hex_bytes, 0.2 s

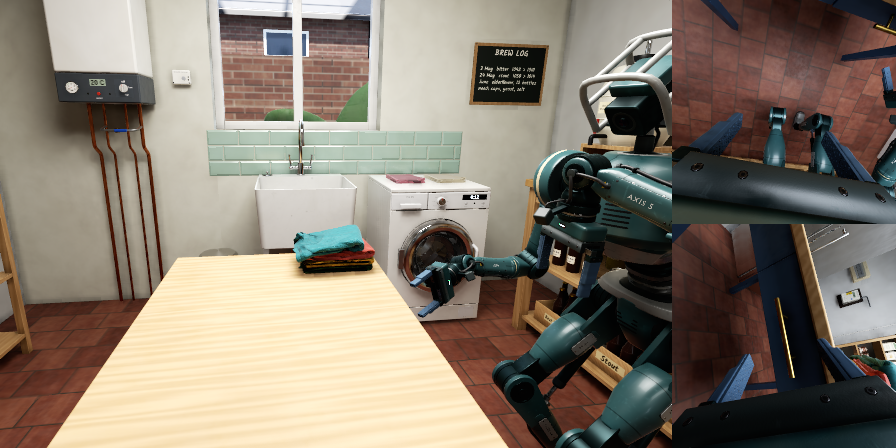R 240 491 1037, -76 27 -60, -29 -95 -6, 89. L 448 296 735, -2 100 8, -15 -8 99, 110. Base. Camera 1230, 0 26 97, 100 -1 0

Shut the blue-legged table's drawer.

8247FC709800800800221800800800800800800000800800800
